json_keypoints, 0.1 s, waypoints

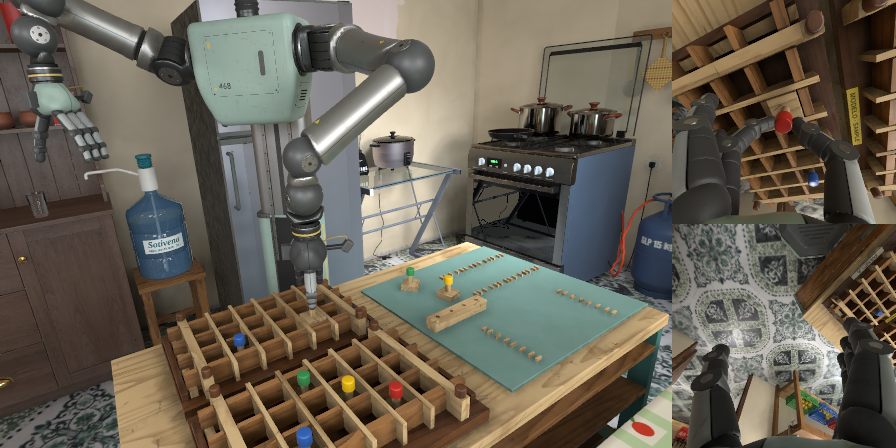R 485 -269 441, 0 0 -100, 0 100 0, 126, tips 0 -75 145, 23 74 147, 0 74 147, -23 74 147. L 464 250 113, -6 -3 -100, 94 33 -7, 15, tips 0 16 144, 23 -79 145, 0 -16 146, -23 -78 145. Base. Camera 1210 512 542, -92 -24 -32, -23 97 -6
{"right": {"points": [485.3, -269.4, 561.0, 485.0, -342.5, 441.0, 485.1, -196.4, 441.0], "thumb": [0.0, -75.3, 145.1], "index": [23.0, 73.7, 146.7], "middle": [0.0, 73.7, 146.7], "ring": [-23.0, 73.7, 146.7]}, "left": {"points": [470.7, 253.9, 232.4, 480.0, 255.5, 111.6, 447.3, 243.9, 113.9], "thumb": [0.0, 16.4, 144.4], "index": [23.0, -79.2, 144.8], "middle": [0.0, -16.0, 146.0], "ring": [-23.0, -77.9, 144.6]}, "base": [0.0, 0.0, 0.000]}

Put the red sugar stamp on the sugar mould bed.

{"right": {"points": [484.7, -269.2, 561.2, 484.6, -342.3, 441.3, 484.7, -196.2, 441.2], "index": [23.0, 73.6, 146.8], "middle": [0.0, 73.6, 146.8], "ring": [-23.0, 73.6, 146.8]}, "left": {"points": [472.2, 251.7, 217.5, 473.9, 252.3, 97.1, 454.9, 245.6, 98.4], "thumb": [0.0, -0.8, 136.9], "index": [23.0, -79.3, 144.8], "middle": [0.0, 10.8, 133.2], "ring": [-23.0, -78.0, 144.6]}, "base": [0.0, -0.2, -0.001]}
